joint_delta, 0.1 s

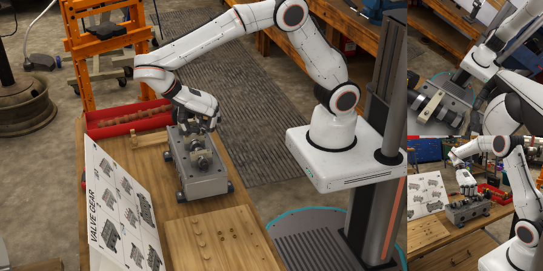R joints -2 26 84 -48 135 135, 515 0 153, 0 -1 -100, -100 6 0, 0, tips 24 54 155, 26 78 158, 10 64 89, -14 61 80, -32 60 73. Torso joints 472. Base. Camera 759 1172 958, -17 -81 -56, -97 24 -5

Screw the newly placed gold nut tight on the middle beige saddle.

R563493512668439724500t501510495i502489494m500500500r499500500l501500500 B500500500
